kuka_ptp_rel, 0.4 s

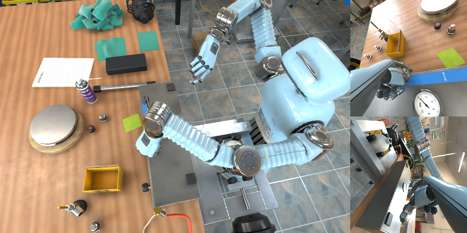R joints 97 120 -53 131 126 -42 -52, 485 -199 1028, 60 -22 -77, 30 95 -4, 29, tips 17 52 128, 16 126 127, 6 68 81, -9 63 71, -20 61 62. L joints 113 33 -57 46 75 -104 64, 690 43 930, -53 -31 -79, -70 -37 61, 0, tips 35 -119 85, 37 -163 129, 6 -63 69, -9 -58 63, -21 -58 57. Torso joints 200. Camera 672 287 1630, -11 -44 -89, -98 19 3

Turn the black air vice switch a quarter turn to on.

R: PTP_REL {A1 0.12, A2 0.60, A3 -0.19, A4 0.12, A5 0.49, A6 0.07, A7 -0.43}
R: GRIP(29.2)
L: PTP_REL {A1 0.43, A2 0.27, A3 -0.01, A4 0.72, A5 -0.45, A6 -0.41, A7 1.01}
L: SET_index({index_x -3.6, index_y -1.9, index_z -2.1})
